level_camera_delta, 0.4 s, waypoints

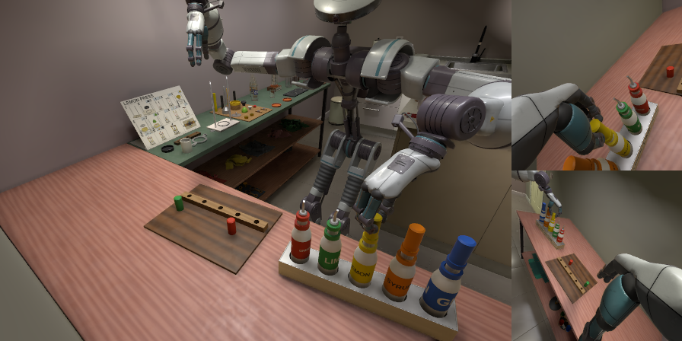R -228 161 1161, 0 100 0, -11 0 -99, 119, tips 21 -14 152, 30 130 154, 6 130 155. L 252 411 446, -1 100 -1, 86 1 51, 21, tips 21 -38 153, 34 -80 154, 9 -78 153. Base. Camera 677, -2 52 85, 100 4 0

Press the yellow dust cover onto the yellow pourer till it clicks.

R500500500t500500500i500500500 L500523500500500500482t505462485i497520493m499516493 B500500500
